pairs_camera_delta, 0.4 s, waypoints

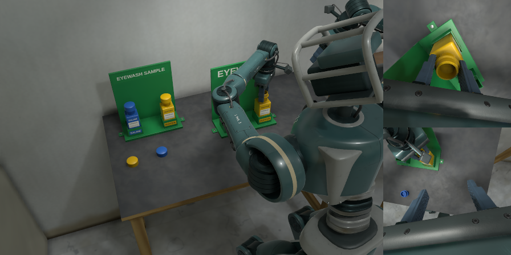R 454 -254 1223, -21 47 86, 78 -44 44, 73. L 292 -129 1422, 6 75 66, -47 60 -64, 41. Base. Camera 997, -6 -75 -66

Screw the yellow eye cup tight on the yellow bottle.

L: position x=+0 y=+0 z=+0 rotation rx=+3.5 ry=+41.0 rz=+35.7 grip=-6 | base forward=+0 left=+0 turn_left=+0.0
